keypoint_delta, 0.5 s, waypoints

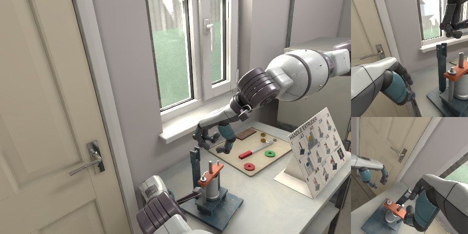R 83 425 631, -3 100 2, -84 -4 54, 9, tips 24 37 133, 26 79 135, 9 54 93. L -80 546 551, 16 88 45, 56 30 -77, 20, tips 22 -38 153, 30 -78 154, 6 -78 155. Base. Camera 663, -4 42 91, 100 9 0

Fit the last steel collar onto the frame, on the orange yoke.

R622561629502501493507501512t500500500i500500500m500500500 L500501500500500500500500500t500500499i500499500m499500500 B500500500
